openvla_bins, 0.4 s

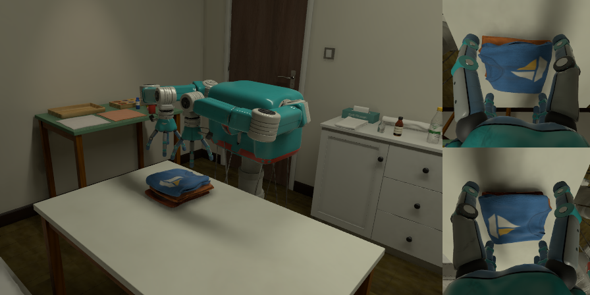R -224 1 1435, -4 95 32, 100 2 8, 126, tips 0 -73 123, 73 0 123, 0 73 123, -73 0 123. L -111 37 1338, -4 94 33, 7 34 -94, 126, tips 0 72 124, 73 0 123, 0 -73 123, -72 0 123. Base. Camera 655, 3 -94 -33

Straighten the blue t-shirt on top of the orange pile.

128 128 128 128 128 128 255 128 128 128 128 128 128 128 128 128 128 128 128 143 141 118 130 128 128 255 128 128 128 128 128 128 128 128 128 128 128 128 128 128 128
